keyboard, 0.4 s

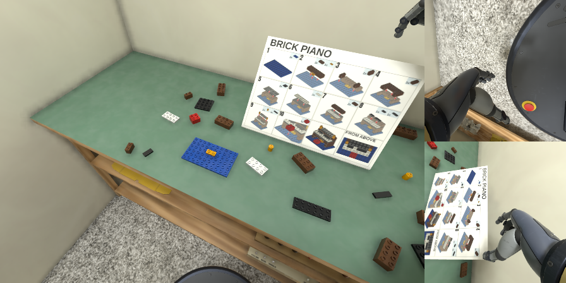R 454 191 442, 30 94 18, -52 0 85, 53, tips 15 0 124, 15 93 125, 6 44 74, -10 40 66, -22 39 60. L -270 984 -105, 24 66 -71, 47 -72 -51, 96, tips 15 12 123, 21 -106 124, 4 -106 125, -13 -107 122, -28 -104 102. Base. Head -2 51. Camera 1329, 0 77 64, 100 0 0

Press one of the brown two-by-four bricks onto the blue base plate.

R> d90 f15 w10 i1 q4 l3
